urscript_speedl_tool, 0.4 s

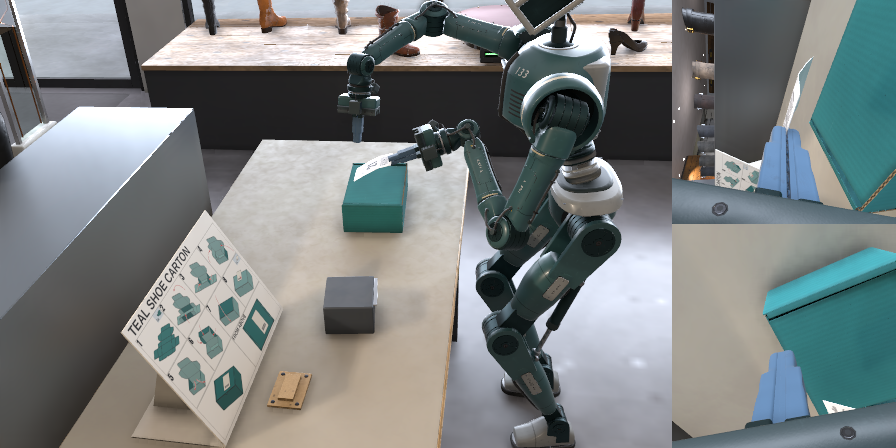R 0 888 1937, -10 98 -18, 95 4 -31, 0. L 92 880 1770, -96 26 -9, 26 96 -4, 0. Base. Camera 1060, -4 52 86, 100 7 0

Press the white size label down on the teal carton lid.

speedl(in_tool([0.000, 0.000, 0.000, 0.00, 0.00, 0.00]), a=5) # right
rq_move(255) # right
speedl(in_tool([0.138, 0.032, -0.005, 0.01, 0.00, -0.01]), a=5) # left
rq_move(255) # left
set_base([0.000, 0.000, 0.000])
